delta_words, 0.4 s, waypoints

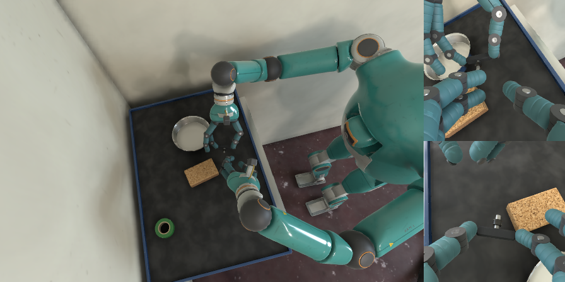R -20 772 346, -2 79 -62, -99 -11 -11, 55, tips 0 -27 148, 12 60 146, -12 30 148. L 13 746 268, -15 64 76, 92 36 -12, 17, tips 0 18 145, 12 -17 146, -12 -17 146. Camera 888, -8 90 42, 100 8 0

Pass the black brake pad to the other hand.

R right 18 up 4 near 12 ccw 11 close 14t500504499i500500500m500494499 L left 4 down 17 away 16 tipaway 0 open 1t500501501i500500500m500500500
